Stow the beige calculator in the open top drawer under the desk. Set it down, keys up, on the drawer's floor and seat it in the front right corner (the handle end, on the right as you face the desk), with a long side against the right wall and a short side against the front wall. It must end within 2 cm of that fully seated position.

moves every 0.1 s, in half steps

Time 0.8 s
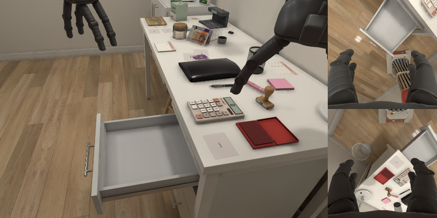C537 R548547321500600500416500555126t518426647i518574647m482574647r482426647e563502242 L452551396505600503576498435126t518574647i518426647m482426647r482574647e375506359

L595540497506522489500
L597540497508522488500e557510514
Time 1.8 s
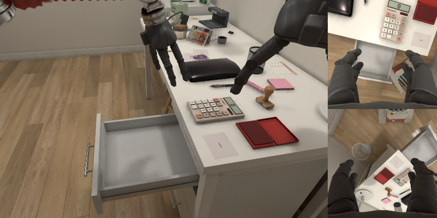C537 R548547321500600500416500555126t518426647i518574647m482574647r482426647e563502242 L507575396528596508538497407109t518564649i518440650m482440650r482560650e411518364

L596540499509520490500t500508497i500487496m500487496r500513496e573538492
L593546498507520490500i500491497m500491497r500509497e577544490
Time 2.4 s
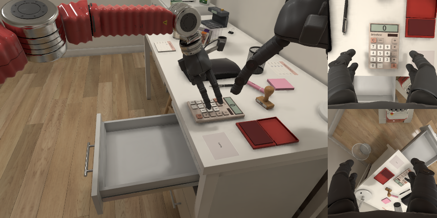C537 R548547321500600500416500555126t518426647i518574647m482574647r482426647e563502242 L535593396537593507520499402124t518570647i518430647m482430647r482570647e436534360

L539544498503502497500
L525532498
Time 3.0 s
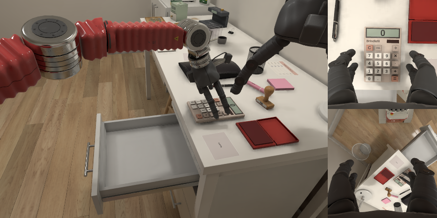C537 R548546321500600500416500555126t518426647i518574647m482574647r482426647e563502242 L540600396538592508519500402124t518570647i518430647m482430647r482570647e444541356

hold
hold
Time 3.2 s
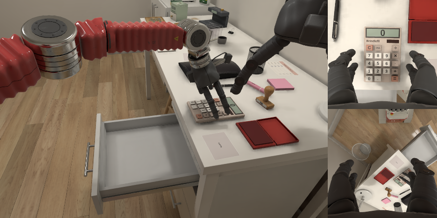C537 R548547321500600500416500555126t518426647i518574647m482574647r482426647e563502242 L540600396538592508519500402124t518570647i518430647m482430647r482570647e444541356

hold
hold
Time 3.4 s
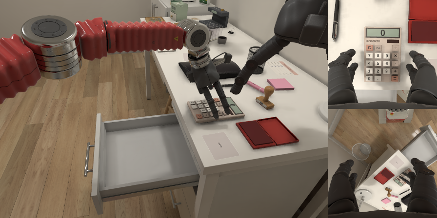C537 R548547321500600500416500555126t518426647i518574647m482574647r482426647e563502242 L540600396538592508519500402124t518570647i518430647m482430647r482570647e444541356

L499492498
hold
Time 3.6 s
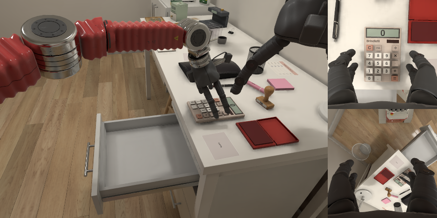C537 R548547321500600500416500555126t518426647i518574647m482574647r482426647e563502242 L540600396538592508520500402124t518570647i518430647m482430647r482570647e444541356

hold
hold
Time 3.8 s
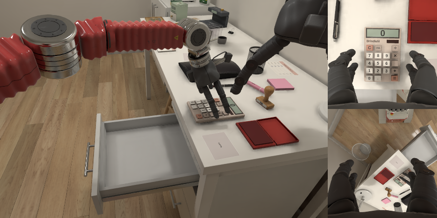C537 R548547321500600500416500555126t518426647i518574647m482574647r482426647e563502242 L540600396538592508520500402124t518570647i518430647m482430647r482570647e444541356

L497508497
L493518494
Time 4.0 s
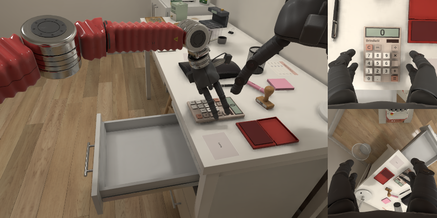C537 R548547321500600500416500555126t518426647i518574647m482574647r482426647e563502242 L540601396538592508519500402124t518570647i518430647m482430647r482570647e443541356

L491522495
L492520497t500498500i500502500m500502500r500498500
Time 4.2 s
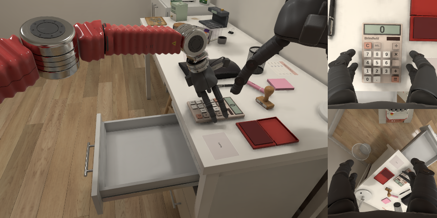C537 R548547321500600500416500555126t518426647i518574647m482574647r482426647e563502242 L539604395538592508520500402124t518570647i518430647m482430647r482570647e442542357

L494516496t500494500i500505500m500505500r500495500
L495510498t500495500
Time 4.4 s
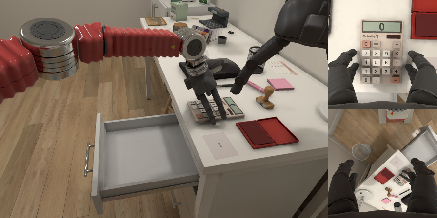C537 R548547321500600500416500555126t518426647i518574647m482574647r482426647e563502242 L539606395538592508519500402116t518566647i518434647m482434647r482566647e441543358

Lt500497500i500504500m500504500r500496500
L497498499t500498500i500504500m500504500r500496500
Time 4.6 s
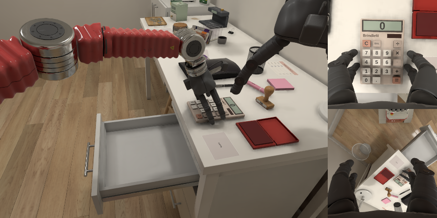C537 R548547321500600500416500555126t518426647i518574647m482574647r482426647e563502242 L538606395538592508520500402112t518564647i518436647m482436647r482564647e441543358

Li500504500m500505500r500496500
Lt500498500i500503500m500499500r500497500
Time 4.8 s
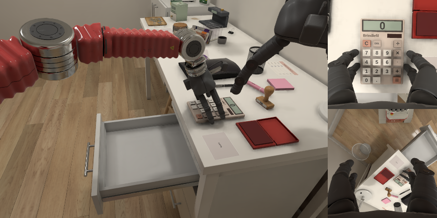C537 R548547321500600500416500555126t518426647i518574647m482574647r482426647e563502242 L538606395538592508519500402108t518563647i518439647m482437646r482563647e441543358

Lt500497500m500499500r500501500
Lt500499500i500504501m500505501r500495501
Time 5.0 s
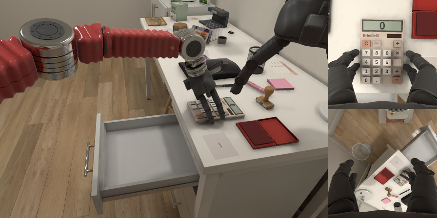C537 R548547321500600500416500555126t518426647i518574647m482574647r482426647e563502242 L538606395538592508519500402106t518561647i518439647m482435646r482563647e441543358

Lt500495501i500511502m500514502r500488502
Lt500489502i500520502m500523502r500478502
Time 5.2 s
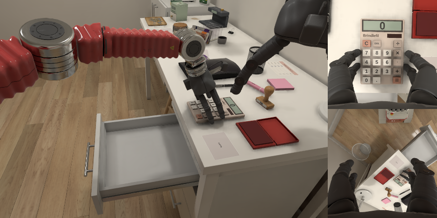C537 R548547321500600500416500555126t518426647i518574647m482574647r482426647e563502242 L538606395538592508519500402097t518559648i518446648m482438647r482561647e441543358

L491494495t500487501i500521500m500526501r500475501
L479494492
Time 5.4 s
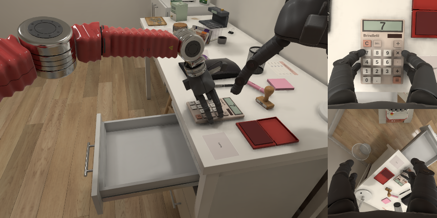C537 R548547321500600500416500555126t518426647i518574647m482574647r482426647e563502242 L537606395539592508520500402080t518551648i518455648m482439647r482561647e440542359

L465494489t500509498i500485498m500501500r500499500
L454494485t500512498i500481498m500501500r500498500
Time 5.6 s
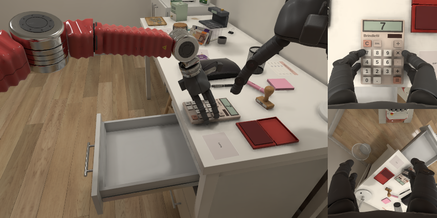C537 R548547321500600500416500555126t518426647i518574647m482574647r482426647e563502242 L533606393539592508520500402090t518555648i518450648m482438647r482562647e435541361

L449494483t500511498i500479497r500497500
L448494481t500503499i500491498m500503500e450470520
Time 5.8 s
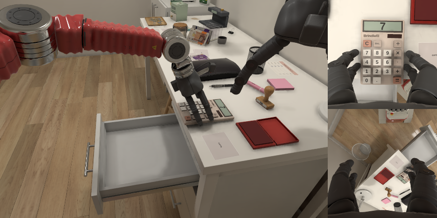C537 R548547321500600500416500555126t518426647i518574647m482574647r482426647e563502242 L527606392539592508520500402110t518562646i518436646m482437646r482563646e428538364

L455496483499500503500t500499500i500500499m500504500r500496500e457474512
L463498486i500504500r500495500
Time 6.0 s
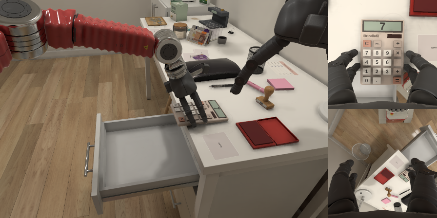C537 R548546321500600500416500555126t518426647i518574647m482574647r482426647e563503242 L523606390538592508520500402108t518561646i518437646m482437646r482562646e423535366

L471500489i500504501m500505501
L480500494t500502500i500500501m500503501r500497501
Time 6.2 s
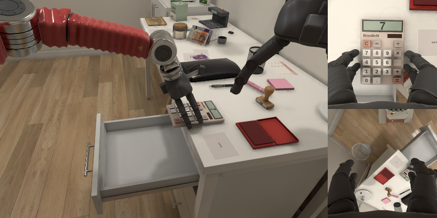C537 R548546321500600500416500555126t518426647i518574647m482574647r482426647e563503242 L520606389538592508520500402106t518561646i518439646m482437646r482562646e420534367

L491496495t500505500i500495500m500499501r500501501
Lt500507500i500493500m500496501r500505501
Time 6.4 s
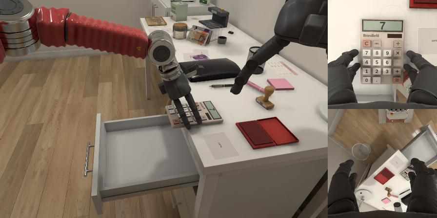C537 R548547321500600500416500555126t518426647i518574647m482574647r482426647e563503242 L519606389538592508520500402112t518564646i518436646m482436646r482563646e419534367

Lt500506500i500494500m500495501r500505501
Lr500504500
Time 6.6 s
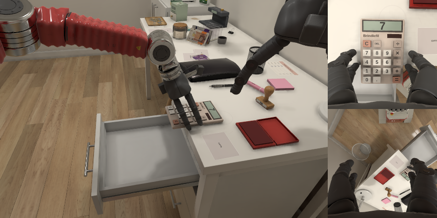C537 R548546321500600500416500555126t518426647i518574647m482574647r482426647e563503242 L519606389538592508520500402121t518568646i518432646m482432647r482567647e419533367

hold
hold
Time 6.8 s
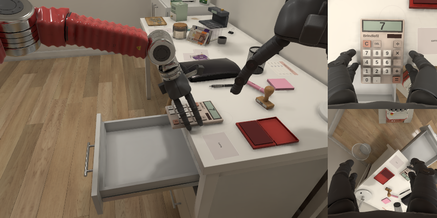C537 R548547321500600500416500555126t518426647i518574647m482574647r482426647e563503242 L519606389538592507520500402122t518569646i518431646m482432647r482568647e419534367

hold
hold
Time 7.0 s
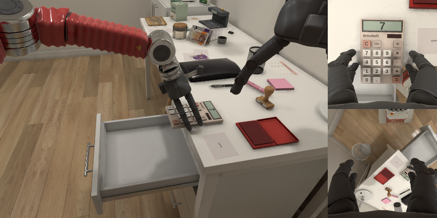C537 R548547321500600500416500555126t518426647i518574647m482574647r482426647e563503242 L520606389538592507520500402122t518569646i518431646m482432647r482568647e419534367

L502498499498500510500
L503500501496500521500
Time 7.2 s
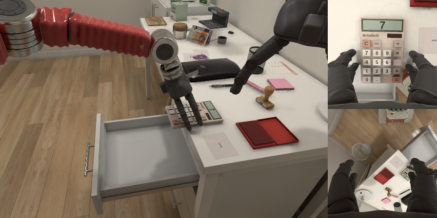C537 R548546321500600500416500555126t518426647i518574647m482574647r482426647e563503242 L520606389533594506520500402122t518569646i518431646m482432647r482568647e421534366

L505500502496500530500
L506502499493500534500
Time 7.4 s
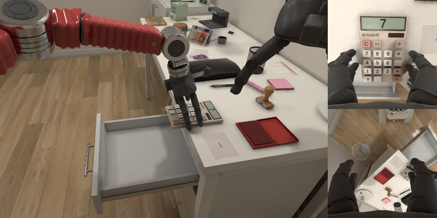C537 R548547321500600500416500555126t518426647i518574647m482574647r482426647e563503242 L520607389521598504520500402122t518569646i518431646m482432647r482568647e428534364

L506502499493500534500
L504500500494500531500
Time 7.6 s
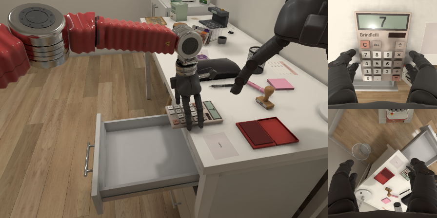C537 R548547321500600500416500555126t518426647i518574647m482574647r482426647e563503242 L520608389509600501519499402122t518569646i518431646m482432647r482568647e437537360

L502500499497500523500
L501498497499500513500
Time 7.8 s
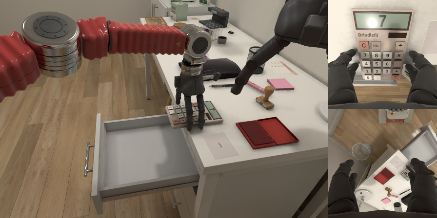C537 R548547321500600500416500555126t518426647i518574647m482574647r482426647e563503242 L520608389501600500519500402122t518569646i518431646m482432647r482568647e445540355

hold
hold
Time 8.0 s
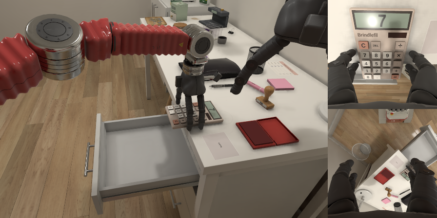C537 R548546321500600500416500555126t518426647i518574647m482574647r482426647e563502242 L520608389500600500519500402122t518569646i518431646m482432647r482568647e447540353

hold
L500498500500498500500t500495500i500504500m500502499r500496500
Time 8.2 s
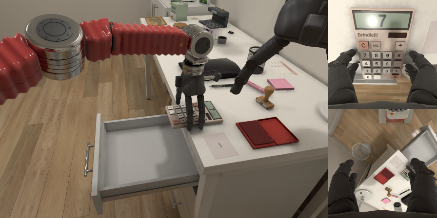C537 R548546321500600500416500555126t518426647i518574647m482574647r482426647e563502242 L520608389500600500520500402122t518569646i518431646m482432647r482568647e447540354

L500498500500496500500t500492500i500507500m500506499r500493500
Lt500489500i500510500m500509500r500490500
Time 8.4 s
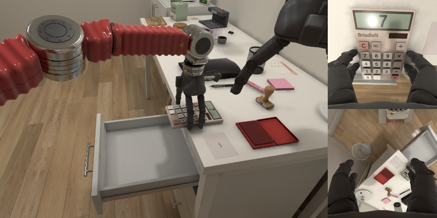C537 R548547321500600500416500555126t518426647i518574647m482574647r482426647e563503242 L521608389500600500521500402110t518563646i518436647m482436646r482563647e447541353

Lt500498500i500505500m500505500r500495500
L499496498t500502501i500504501m500504501r500497501
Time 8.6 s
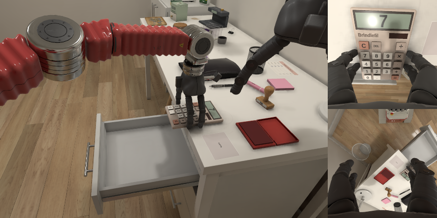C537 R548547321500600500416500555126t518426647i518574647m482574647r482426647e563503242 L520608389500600500521500402110t518563646i518437646m482437646r482562646e447541353

Lt500496502i500512502m500512502r500489502
Lt500489503i500520503m500520503r500480503
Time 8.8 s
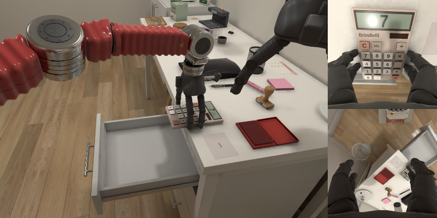C537 R548547321500600500416500555126t518426647i518574647m482574647r482426647e563503242 L521608389500600500521500402108t518563647i518439647m482438647r482562647e447541353

Lt500487502i500521502m500521502r500477502
L500494500
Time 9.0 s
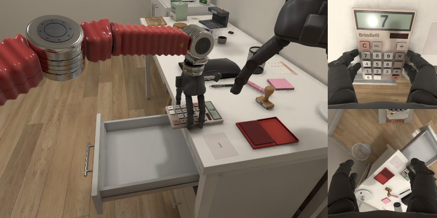C537 R548547321500600500416500555126t518426647i518574647m482574647r482426647e563503242 L521608389500600500521500402107t518562648i518439647m482439647r482562647e447541353

L500482500
L497466497
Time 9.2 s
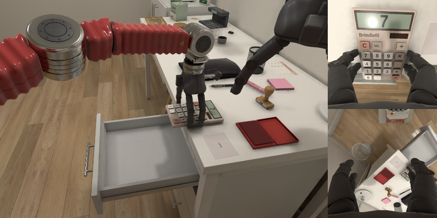C537 R548547322500600500416500555126t518426647i518574647m482574647r482426647e563503242 L521606389500600500521500402107t518562648i518439647m482439647r482562647e447540353

L481446497
L460436498
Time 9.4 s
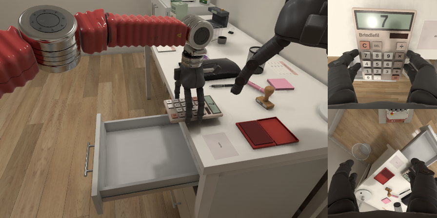C537 R548547321500600500416500555126t518426647i518574647m482574647r482426647e563503242 L518600389500600500521500402107t518562648i518439647m482439647r482562647e445537354

L436454498
L416478498
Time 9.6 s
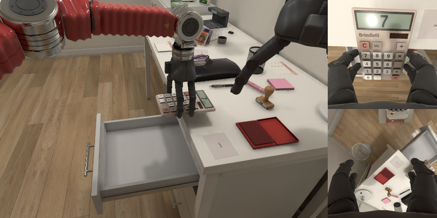C537 R548546321500600500416500555126t518426647i518574647m482574647r482426647e563502242 L510596389500600500521500402107t518562648i518439647m482439647r482562647e436531359

L403494497e396464542
Re500500500 L395500496e390468533
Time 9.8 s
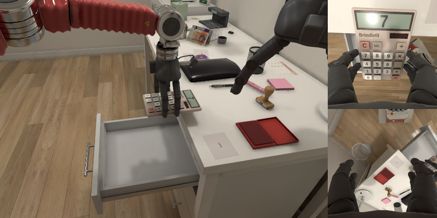C537 R548547322500600500416500555126t518426647i518574647m482574647r482426647e563502242 L499596389500600500521500402107t518562648i518439647m482439647r482562647e424527363

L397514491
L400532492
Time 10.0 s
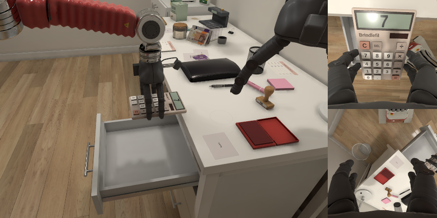C537 R548546321500600500416500555126t518426647i518574647m482574647r482426647e563502242 L488599388500600500521500402107t518562648i518439647m482439647r482562647e412524367

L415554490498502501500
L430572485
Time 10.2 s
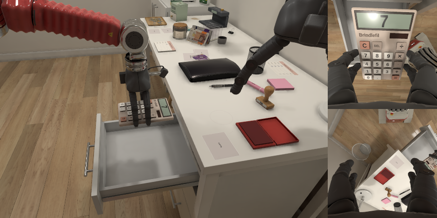C537 R548547321500600500416500555126t518426647i518574647m482574647r482426647e563502242 L479606387500600500521500402107t518562648i518439647m482439647r482562647e403526369

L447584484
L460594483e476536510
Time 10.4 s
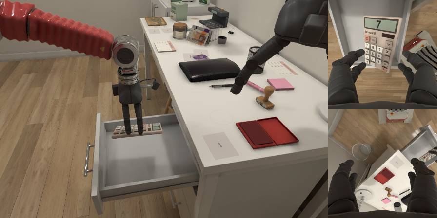C537 R548546321500600500416500555126t518426647i518574647m482574647r482426647e563502242 L474616385500600500520500402082t518552649i518455648m482454648r482545648e398530370

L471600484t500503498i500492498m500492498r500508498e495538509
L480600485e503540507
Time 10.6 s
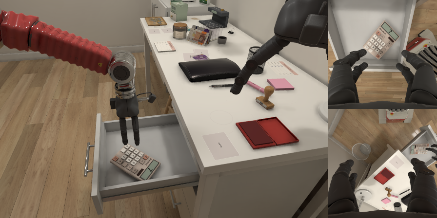C537 R548546321500600500416500555126t518426647i518574647m482574647r482426647e563503242 L471628384500600500520500402087t518554648i518451648m482451648r482548648e397534371

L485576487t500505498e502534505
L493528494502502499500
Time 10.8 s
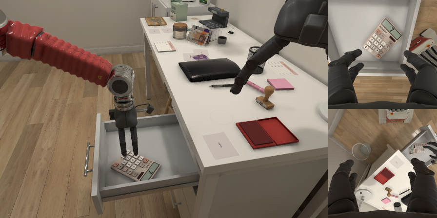C537 R548547322500600500416500555126t518426647i518574647m482574647r482426647e563502242 L470635382500600500520500402097t518557647i518444646m482444647r482556646e398538372

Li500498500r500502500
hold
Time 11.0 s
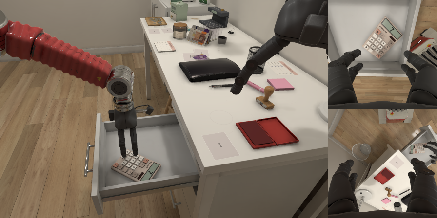C537 R548546321500600500416500555126t518426647i518574647m482574647r482426647e563502242 L470635382500600500520500402098t518557647i518443646m482443646r482557646e397538372

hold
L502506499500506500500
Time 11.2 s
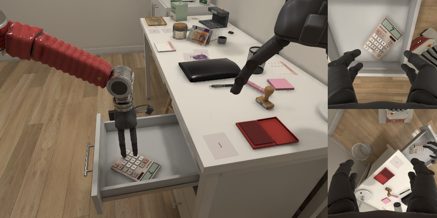C537 R548547321500600500416500555126t518426647i518574647m482574647r482426647e563502242 L470635383500600500519500402098t518557647i518443647m482443646r482557647e397538372

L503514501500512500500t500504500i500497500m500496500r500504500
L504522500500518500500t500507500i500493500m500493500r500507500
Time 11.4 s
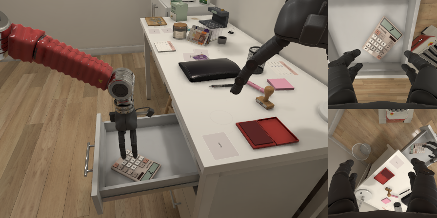C537 R548547321500600500416500555126t518426647i518574647m482574647r482426647e563502242 L470637383500600500514500401102t518559647i518441647m482441646r482559647e398539372

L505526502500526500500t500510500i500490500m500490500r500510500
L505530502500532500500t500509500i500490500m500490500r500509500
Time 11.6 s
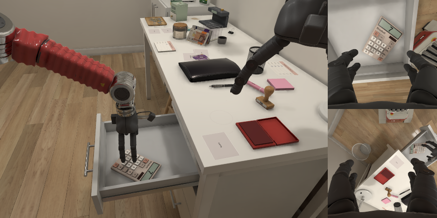C537 R548547321500600500416500555126t518426647i518574647m482574647r482426647e563502242 L471641383500600500503500400116t518566647i518434647m482434646r482566647e399542372

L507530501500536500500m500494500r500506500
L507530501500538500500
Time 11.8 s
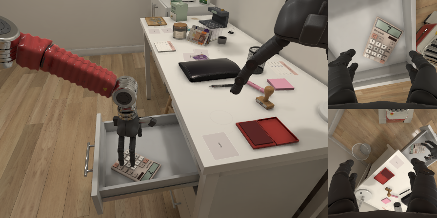C537 R548547321500600500416500555126t518426647i518574647m482574647r482426647e563502242 L472645383500600500488500401124t518570647i518430647m482430646r482570647e401544372

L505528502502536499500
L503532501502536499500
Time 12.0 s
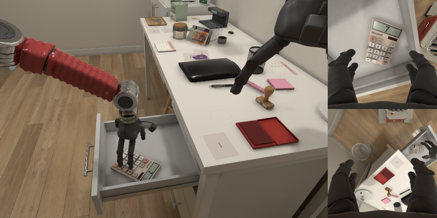C537 R548547321500600500416500555126t518426647i518574647m482574647r482426647e563502242 L472648384500600500475500403124t518570647i518430647m482430646r482570647e402547372

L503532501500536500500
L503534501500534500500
